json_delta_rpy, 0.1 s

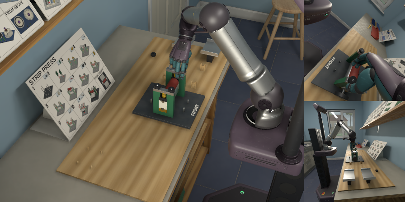R 423 -145 171, 0 -1 -100, 0 100 -1, 57, tips 14 9 124, 24 80 125, 7 81 126, -10 40 66, -22 39 60. Base. Camera 15 1202 1237, 28 -70 -66, -93 -38 0

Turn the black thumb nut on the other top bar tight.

{"arm": {"position": {"x": -0.4, "y": 5.1, "z": 0.3}, "grip": 0.44}}
